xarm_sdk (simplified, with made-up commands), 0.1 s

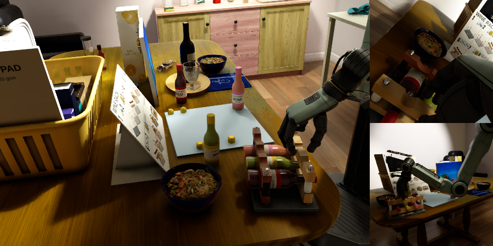R 601 185 144, 0 -2 -100, 85 -53 1, 30, tips 19 31 149, 30 80 150, 8 81 150, -13 48 80. Base. Camera 1233 747 666, -39 -79 -47, -88 47 -6
arm.set_servo_cartesian([600.9, 185.2, 144.1, 179.4, 0.7, 57.9])
arm.set_gripper_position(221)
arm.move_thumb(19.5, 31.4, 148.8)
arm.move_index(30.5, 80.4, 150.1)
arm.move_middle(8.1, 80.6, 149.6)
arm.move_ring(-13.4, 48.5, 79.7)
base.move(0.0, 0.0, 0.0)

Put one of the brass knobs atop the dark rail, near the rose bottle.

arm.set_servo_cartesian([604.3, 155.9, 160.0, 179.4, 0.7, 57.4])
arm.set_gripper_position(237)
arm.move_thumb(19.5, 31.3, 148.9)
arm.move_index(30.5, 82.4, 150.2)
arm.move_middle(8.1, 82.6, 149.6)
arm.move_ring(-13.4, 48.5, 79.8)
base.move(-0.1, 0.0, 0.0)
